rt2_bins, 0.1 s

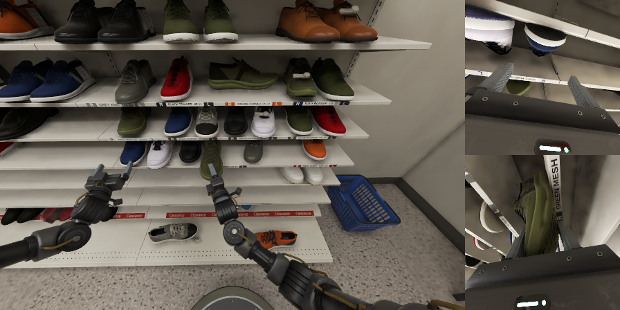R 614 96 733, 93 36 4, 4 2 -100, 56. L 603 505 780, 99 15 1, -15 99 0, 108. Base. Head 0 42. Camera 135 0 1264, 74 0 -67, 0 -100 0

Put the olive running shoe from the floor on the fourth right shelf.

0 135 129 128 128 128 128 148 128 128 128 128 128 128 4 128 128 128 128 128
